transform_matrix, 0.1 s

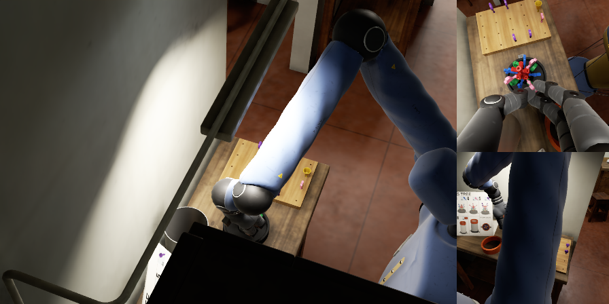R 547 87 107, -1 -38 -92, -98 18 -7, 0, tips 0 -7 174, 15 9 178, -15 2 175. Camera 110 1013 1655, 30 -56 -78, -87 -49 2
matrix: -0.188 -0.982 -0.006 0.547 -0.907 0.176 -0.383 0.087 0.378 -0.066 -0.924 0.107; gripper: 0.000; thumb: 0.000 -0.007 0.174; index: 0.015 0.009 0.178; middle: -0.015 0.002 0.175

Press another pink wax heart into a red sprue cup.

matrix: -0.189 -0.982 -0.006 0.546 -0.906 0.177 -0.384 0.087 0.379 -0.067 -0.923 0.107; thumb: 0.000 0.014 0.163; index: 0.015 -0.015 0.165; middle: -0.015 -0.011 0.168
